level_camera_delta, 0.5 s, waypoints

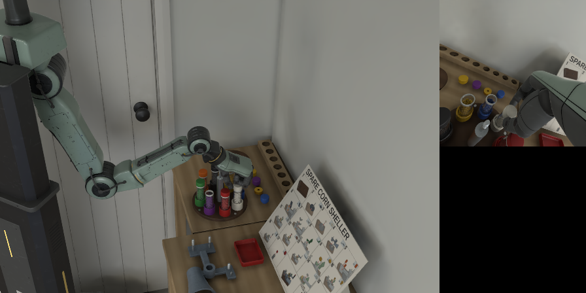R 75 1300 1563, 3 99 12, 100 -4 5, 16, tips 19 31 148, 20 79 150, 9 54 75, -14 50 68. Base. Camera 1415, 1 59 81, 100 -1 0

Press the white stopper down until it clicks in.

R509475501500500500508t500495500i499507500m500499509r500498510 B500500500
